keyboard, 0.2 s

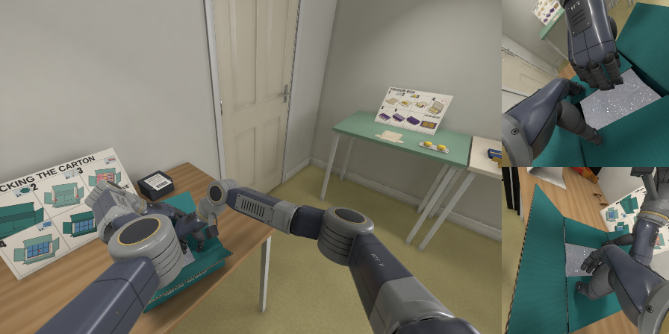R -183 571 411, 0 100 -1, -100 0 -8, 27, tips 17 27 124, 21 68 125, 4 69 125, -12 69 121, -27 71 109. L -272 571 469, 0 100 0, -82 -1 -58, 96, tips 15 12 123, 21 -104 125, 4 -106 125, -13 -107 122, -27 -103 103. Base. Head -11 33. Camera 684, 0 55 84, 100 0 0

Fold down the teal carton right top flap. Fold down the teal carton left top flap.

R> a1 thumb -2 -1 0
